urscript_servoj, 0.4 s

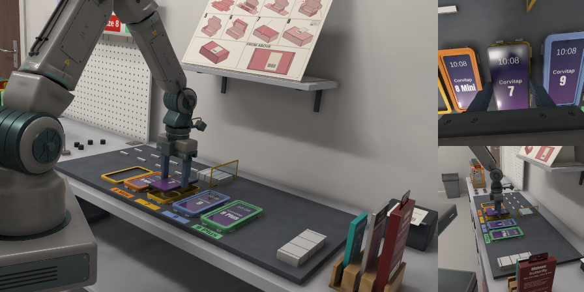R joints -39 29 -15 119 14 33 -10, 448 191 824, 0 1 -100, 41 -91 0, 65. Torso joints 454. Base. Camera 16 -801 1223, 48 84 -26, 88 -47 9
servoj([-0.6727, 0.5018, -0.2617, 2.0851, 0.2376, 0.5783, -0.1806])
rq_move(104)
set_torso([0.454])
set_base([0.000, 0.000, 0.0000])

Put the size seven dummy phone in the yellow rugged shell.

servoj([-0.6675, 0.4976, -0.2645, 2.0922, 0.2335, 0.5767, -0.1859])
rq_move(113)
set_base([0.000, 0.000, -0.0001])
